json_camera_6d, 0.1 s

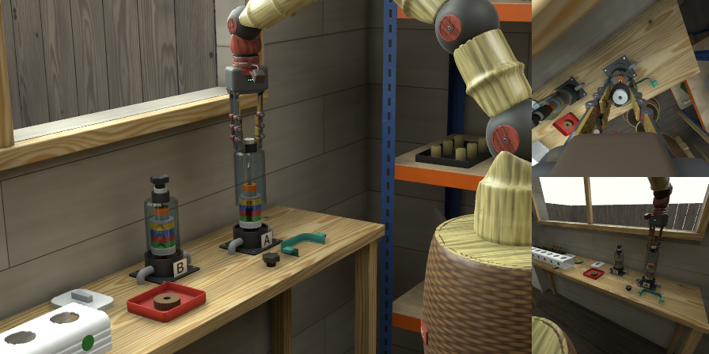R -41 -86 2056, 2 97 25, 91 -13 39, 37. Base. Camera 695, -2 -97 -25
{"arm": {"position": [-0.041, -0.086, 2.056], "rotation": [-0.410, -0.223, 0.885, 0.912, -0.126, 0.391], "gripper": 0.037}, "base": [0.000, 0.000, 0.000]}

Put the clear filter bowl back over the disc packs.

{"arm": {"position": [-0.041, -0.067, 2.061], "rotation": [-0.410, -0.224, 0.884, 0.912, -0.125, 0.391], "gripper": 0.028}, "base": [0.000, 0.000, 0.000]}
